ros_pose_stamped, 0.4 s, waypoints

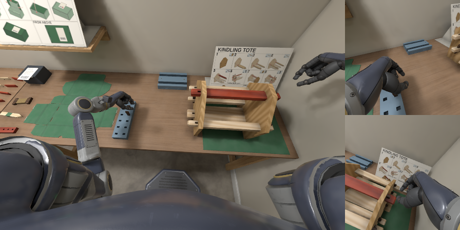R 468 -441 1199, 0 35 -94, 100 -1 0, 7, tips 15 31 125, 15 62 125, 6 44 74, -10 40 66, -21 39 59. L 467 245 973, 5 -54 -84, -100 0 -6, 8, tips 15 -30 124, 15 -63 125, 6 -43 74, -10 -40 66, -21 -39 60. Base. Head 4 60. Camera 100 3 1534, 50 3 -87, 6 -100 0
right_pose: {position: {x: 0.4685, y: -0.4414, z: 1.1985}, orientation: {x: -0.699, y: -0.693, z: -0.125, w: 0.123}}
right_gripper: {position: 0.0066}
right_thumb: {thumb_x: 0.0150, thumb_y: 0.0314, thumb_z: 0.1248}
right_index: {index_x: 0.0154, index_y: 0.0623, index_z: 0.1254}
right_middle: {middle_x: 0.0063, middle_y: 0.0437, middle_z: 0.0742}
right_ring: {ring_x: -0.0099, ring_y: 0.0401, ring_z: 0.0661}
right_little: {little_x: -0.0214, little_y: 0.0390, little_z: 0.0595}
left_pose: {position: {x: 0.4673, y: 0.2454, z: 0.9729}, orientation: {x: 0.673, y: -0.683, z: 0.221, w: 0.178}}
left_gripper: {position: 0.0077}
left_thumb: {thumb_x: 0.0151, thumb_y: -0.0305, thumb_z: 0.1241}
left_index: {index_x: 0.0154, index_y: -0.0633, index_z: 0.1252}
left_middle: {middle_x: 0.0063, middle_y: -0.0432, middle_z: 0.0738}
left_ring: {ring_x: -0.0099, ring_y: -0.0404, ring_z: 0.0660}
left_little: {little_x: -0.0214, little_y: -0.0393, little_z: 0.0599}
base: {forward: 0.0000, left: 0.0000, turn_left: 0.000}
head: {pan: 0.061, tilt: 1.048}

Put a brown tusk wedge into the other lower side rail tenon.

right_pose: {position: {x: 0.4683, y: -0.4408, z: 1.1987}, orientation: {x: -0.699, y: -0.693, z: -0.124, w: 0.123}}
right_gripper: {position: 0.0065}
right_thumb: {thumb_x: 0.0152, thumb_y: 0.0315, thumb_z: 0.1248}
right_index: {index_x: 0.0153, index_y: 0.0629, index_z: 0.1255}
right_ring: {ring_x: -0.0099, ring_y: 0.0399, ring_z: 0.0660}
right_little: {little_x: -0.0207, little_y: 0.0390, little_z: 0.0589}
left_pose: {position: {x: 0.4529, y: 0.3123, z: 0.9626}, orientation: {x: 0.685, y: -0.677, z: 0.191, w: 0.189}}
left_thumb: {thumb_x: 0.0159, thumb_y: -0.0312, thumb_z: 0.1239}
left_index: {index_x: 0.0151, index_y: -0.0628, index_z: 0.1251}
left_middle: {middle_x: 0.0062, middle_y: -0.0432, middle_z: 0.0735}
left_ring: {ring_x: -0.0100, ring_y: -0.0402, ring_z: 0.0653}
left_little: {little_x: -0.0212, little_y: -0.0393, little_z: 0.0600}
base: {forward: 0.0000, left: -0.0001, turn_left: 0.000}
head: {pan: 0.058, tilt: 1.047}
